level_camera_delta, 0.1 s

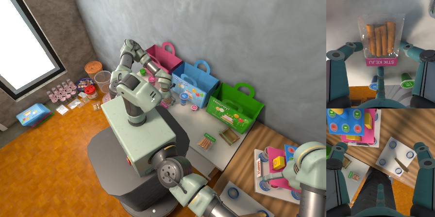R 452 657 135, 30 95 -1, -64 19 -75, 142, tips 0 -82 147, 71 41 147, -71 41 147. L 9 1016 755, 0 100 0, 97 0 -25, 81, tips 0 52 147, 42 -25 147, -38 -22 147. Base. Camera 1033, 0 82 57, 100 0 0

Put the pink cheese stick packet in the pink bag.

R500500500 L500496500500500500480t500492500i493506499m504503499 B500500500
